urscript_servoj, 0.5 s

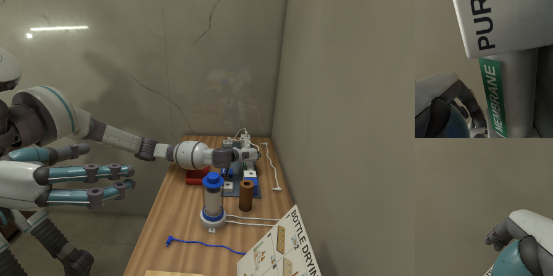R joints 75 34 -4 129 56 -77 96, 685 -141 511, 32 93 -21, 95 -32 1, 119, tips 21 -14 152, 30 130 154, 6 130 155. L joints 55 45 -16 85 -27 -73 7, 777 732 82, -15 92 -36, -96 -23 -18, 0, tips 20 -45 133, 29 -71 136, 9 -56 79. Torso joints 414. Base. Camera 984 -397 724, -33 84 -44, 93 37 -1
servoj([1.3009, 0.5849, -0.0754, 2.2536, 0.9706, -1.3387, 1.6718]) # right
rq_move(0) # right
set_thumb([0.021, -0.014, 0.152]) # right
set_index([0.030, 0.130, 0.154]) # right
set_middle([0.006, 0.130, 0.155]) # right
servoj([0.9580, 0.7916, -0.2846, 1.4917, -0.4714, -1.2798, 0.1205]) # left
rq_move(255) # left
set_thumb([0.020, -0.045, 0.133]) # left
set_index([0.029, -0.071, 0.136]) # left
set_middle([0.009, -0.056, 0.079]) # left
set_torso([0.414])
set_base([0.000, 0.000, 0.0000])

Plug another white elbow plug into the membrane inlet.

servoj([1.3010, 0.5855, -0.0742, 2.2533, 0.9719, -1.3386, 1.6714]) # right
servoj([0.9802, 0.7815, -0.2897, 1.5133, -0.4533, -1.3255, 0.0720]) # left
rq_move(253) # left
set_thumb([0.021, -0.043, 0.133]) # left
set_index([0.028, -0.073, 0.136]) # left
set_middle([0.009, -0.056, 0.078]) # left
set_base([0.000, 0.000, -0.0001])
